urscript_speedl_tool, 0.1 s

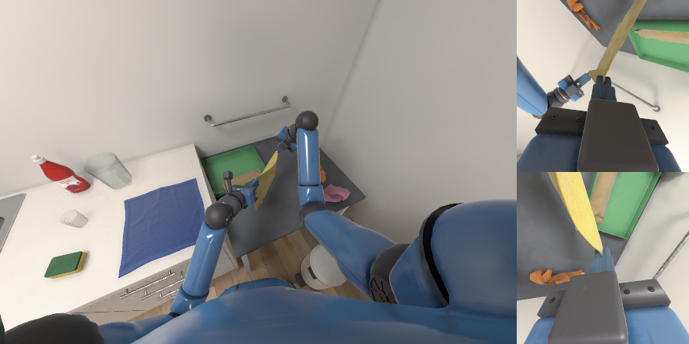R 92 560 570, -34 89 32, -77 -45 45, 2. L -13 560 380, 45 42 79, -89 33 32, 2. Base. Head -10 52. Camera 1611, 0 79 61, 100 0 0

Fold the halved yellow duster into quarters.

speedl(in_tool([0.000, 0.000, 0.000, 0.00, 0.00, 0.00]), a=5) # right
rq_move(246) # right
speedl(in_tool([0.000, 0.000, 0.000, 0.00, 0.00, 0.00]), a=5) # left
rq_move(243) # left
set_base([0.000, 0.000, 0.00])
set_head([0.00, 0.00])
